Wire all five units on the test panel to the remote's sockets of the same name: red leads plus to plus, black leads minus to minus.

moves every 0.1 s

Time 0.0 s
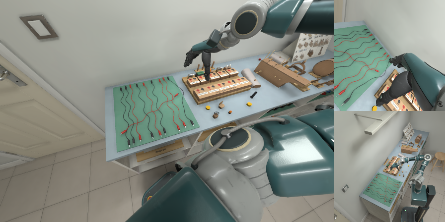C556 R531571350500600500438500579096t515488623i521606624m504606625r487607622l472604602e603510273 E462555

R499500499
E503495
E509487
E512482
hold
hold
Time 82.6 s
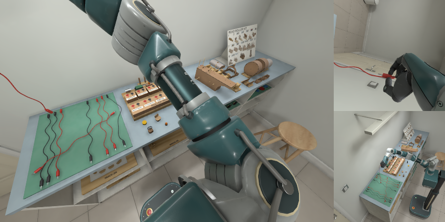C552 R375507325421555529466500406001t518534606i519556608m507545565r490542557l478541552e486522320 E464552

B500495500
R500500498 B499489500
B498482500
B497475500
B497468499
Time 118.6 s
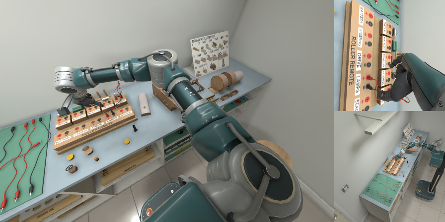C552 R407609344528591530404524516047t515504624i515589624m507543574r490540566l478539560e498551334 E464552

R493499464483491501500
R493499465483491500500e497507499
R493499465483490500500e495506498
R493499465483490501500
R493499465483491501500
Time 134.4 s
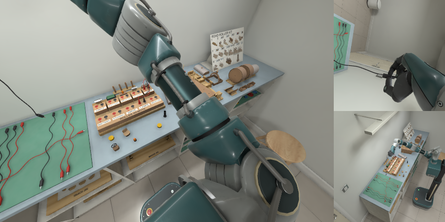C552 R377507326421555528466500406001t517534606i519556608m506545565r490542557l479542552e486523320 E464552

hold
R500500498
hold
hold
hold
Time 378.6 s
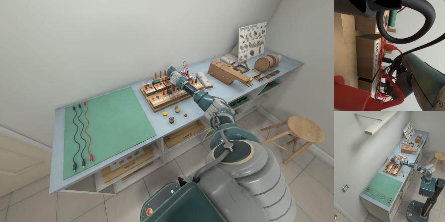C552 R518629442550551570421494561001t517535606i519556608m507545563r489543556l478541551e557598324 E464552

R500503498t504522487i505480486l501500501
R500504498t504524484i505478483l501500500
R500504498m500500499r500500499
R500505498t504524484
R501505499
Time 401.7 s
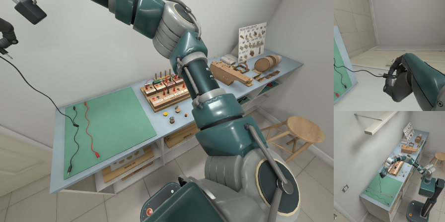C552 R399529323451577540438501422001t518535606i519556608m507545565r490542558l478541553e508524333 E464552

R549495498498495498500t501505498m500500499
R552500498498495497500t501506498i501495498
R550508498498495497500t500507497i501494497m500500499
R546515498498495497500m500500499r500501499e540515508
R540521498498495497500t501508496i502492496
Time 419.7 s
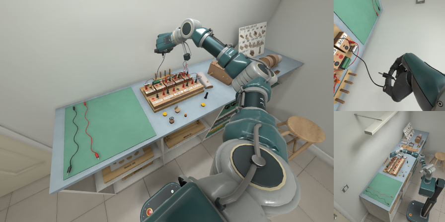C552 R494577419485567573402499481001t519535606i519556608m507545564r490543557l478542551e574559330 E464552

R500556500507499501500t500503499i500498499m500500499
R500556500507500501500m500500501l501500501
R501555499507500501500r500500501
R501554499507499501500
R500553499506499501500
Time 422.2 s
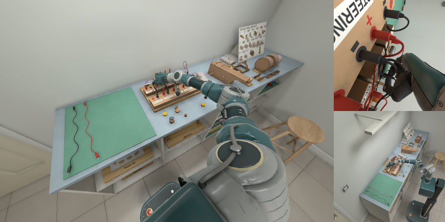C552 R488629426483554583402502479001t519535606i519557608m507545565r490543557l478542552e567583328 E464552

R500500497
hold
Rt499504498
Rt499507497i501493497
R500501499t500513493i502488493
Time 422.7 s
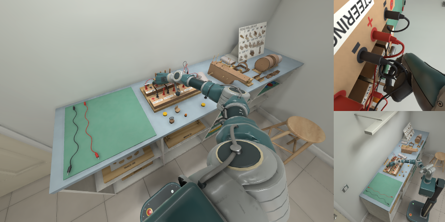C552 R488629426483554583402502479001t518535606i519557608m507545565r490543557l478542552e567583328 E464552

R500501499t502519489i504482488
R500502498t503523485i504478484m500500499
R501503498i503478483m500500498r500500499l500500499
R500503498t504523484
R500504499i505477483
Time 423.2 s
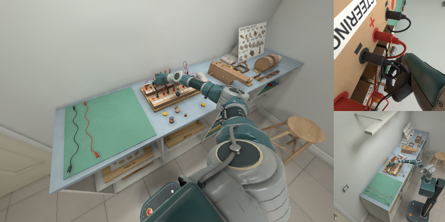C552 R488630426483554583402501479000t517536606i519557608m507545563r490543557l478542551e567583328 E464552

R500505499r500501499
R500505499
R501504499
R502506498
R502507497
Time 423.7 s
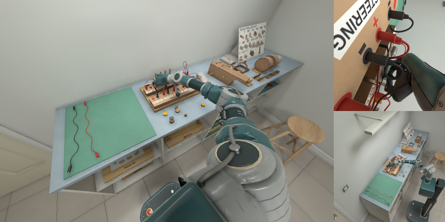C552 R488631426483553583402501480000t516537605i518557609m507545563r490543556l478542551e566584328 E464552

R502507496
R501508497
R500509497
R499509497
R499510498
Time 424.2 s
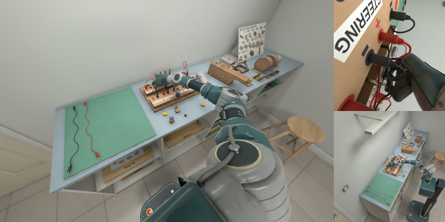C552 R488631426483553583402501480000t515537605i518557609m507545563r490543556l478542551e566585329 E464552

R500511499
R501512499
R502513499
R502513498
hold
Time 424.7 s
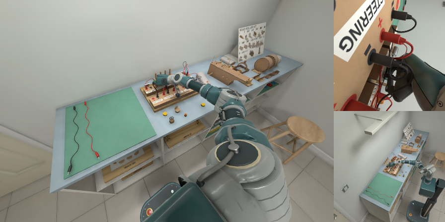C552 R488632427483553583402501480000t514537605i518558609m507545563r490543556l478542551e565586329 E464552

R500512497
R500507497
R499503498
R499502498
hold
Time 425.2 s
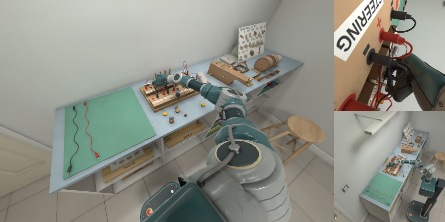C552 R488632426483554583402501480000t515537605i518557609m507545563r490543556l478542551e565585328 E464552

hold
R500501498t506522486i506476482
Rt505516490i504482487m500500502r500499502l500499501
R500501498t503504498i501495495m500499507r500499503l501497503
Rt503494501i500505499m499498508r500498508l501498507
Rt502492501i499507499m499501505r500498507
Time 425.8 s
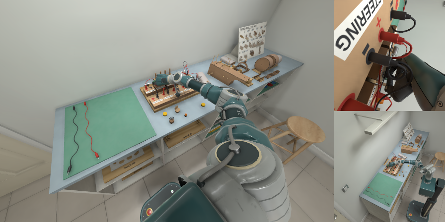C552 R488632426483554583402501479000t516536605i518558607m507543570r490542560l479539555e566585328 E464552

Rt502492502i499507500m500501504
Rt500497501i499503500m500500502r500500502l500500502
R499497497m500500502r500500502
Rm500500501r500500501
Rm500500501
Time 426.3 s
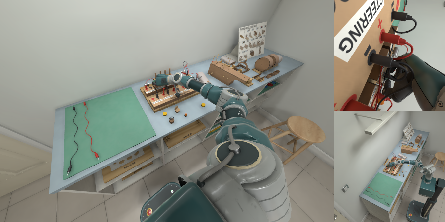C552 R488632425483554583402502479010t517529607i518565608m506544573r490540566l478539559e566585328 E464552

Re499498501
R499495498
R499491498i500499500
R499490498499500501500
R499491498
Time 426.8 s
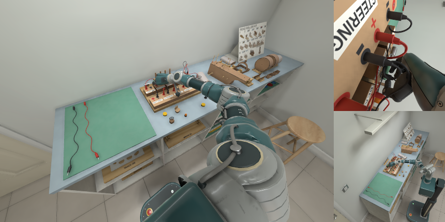C552 R488630425483554582402501479010t517529607i518564608m506544574r490540566l478539559e567583328 E464552

R499493498
hold
hold
R500499498
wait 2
Rt500505499i500495500
hold
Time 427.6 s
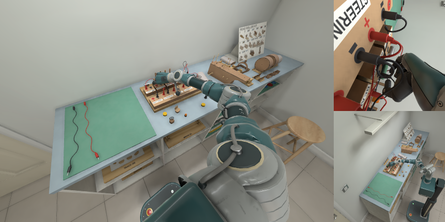C552 R488628425483555582402501479008t517530607i518563608m506544574r490540566l478539559e567582328 E464552

Rt500504500i501495500
Rt500502500i501495500
Ri501495500
Rt500502500i500495500
Rt500502498i500496498
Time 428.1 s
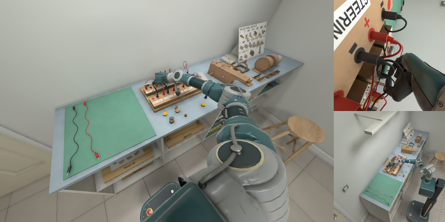C552 R488628425483555582402501479001t517534607i519556609m506544574r490540566l478539559e567582328 E464552

Rt502512493i503489492m500500498r500500498l501500498
Rt503520486i504482485m500500497r500500497
Rt503523485i505480484m500500497r500500497l501501497
Rt503525484i505478483m500500497r500500497
Rm500500497r500500497l501500498
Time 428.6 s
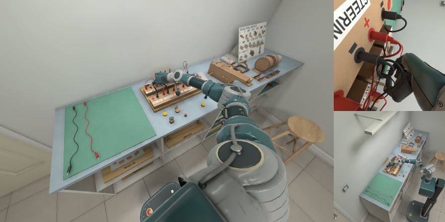C552 R488628425483555582402501479000t517535607i519556608m506544570r490540562l479540556e567582328 E464552

Rt504524483m500500497r500500497l500500498
Rm500500497r500500497l500500498
hold
Rm500500497r500501497l500501498
R500501498
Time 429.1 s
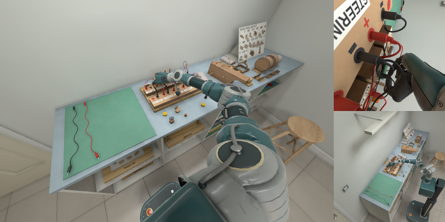C552 R488628425483555582402501479000t517535607i519556608m506544565r490541558l479540553e567582329 E464552

Rm500500497l500501498
R500502498
R500503498m500501499r500501499l500501499
R500504498
R499505499
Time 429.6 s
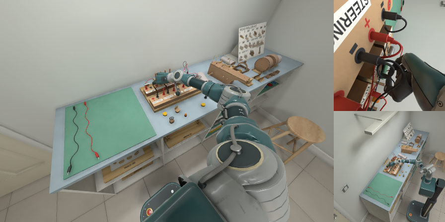C552 R488628426483554582402500480000t517535607i519556608m506545563r490542556l478542551e567582329 E464552

R499506499
R500506499
R500507498
R500507498
hold
hold
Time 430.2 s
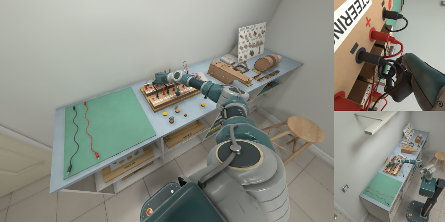C552 R488629426483554582402500480000t516535607i519555608m506545563r490542556l478542551e566583329 E464552

hold
R501507497
R501508497
R500509497
R500510497
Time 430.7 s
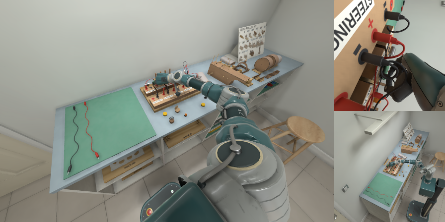C552 R488630426483554582402500480000t516535607i519555608m506545563r490542556l478542551e566583329 E464552

R500509497
R500508496
R500509497
hold
hold
R500506498
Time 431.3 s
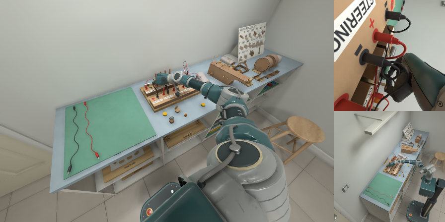C552 R488630426483554582402500480000t516535607i519555608m506545563r490542556l478542551e566584329 E464552

R500503498
R500501498
R500499498
hold
R500499498
hold
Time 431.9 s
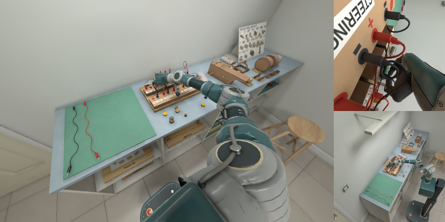C552 R488629425483555582402501479000t516535607i519555608m506545563r490542556l478542551e567583328 E464552

hold
Rt503513492i503488493
Rt500500499i500499500
Rt500499500i500501500
R500497497t500498500i500502500
R501491495t500497500i500503500
R501482492t500497500i500503500
R502476487t501493500i499509499m500499504r500499502l500500502
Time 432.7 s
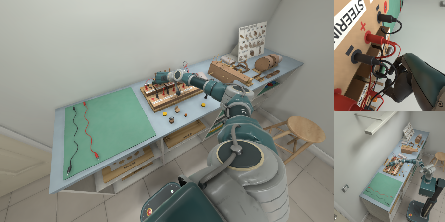C552 R488625423483554582402501479006t516531607i518559608m506545563r490542556l478542551e569580328 E464552

R501472482500499500500t501495500m500500506r500498506l500499503
R496467476496498498500t501498500m500500506r500500505l501497504e515474499
R490464470492498496500m500500506r500500503l501498505e511472501
R480473463489497495500m500499505r500500502l500500503e503480503
R472486457487497494500r500500502l500500503
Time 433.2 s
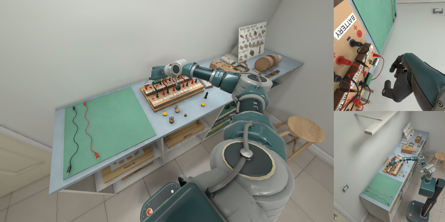C552 R483611408483565574403503475012t517528607i518566608m506544573r490541563l478540557e576568328 E464552

R468494456486497493500r500500502
R468497456486497493500m500500501r500500502
R468497455486496493500r500500502l500500501
R468497455486496494500
R468498455486496494500
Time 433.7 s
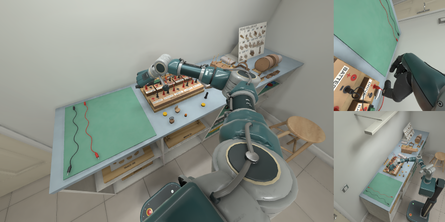C552 R466610384489583554406508468012t517528607i518566608m506543574r490541565l478539559e568567332 E464552

R468498456486497493500r500499501e472498512
R467499456486497493500e470496512
R467499456487496494500
R468499456487496494500
R469498456486497493500
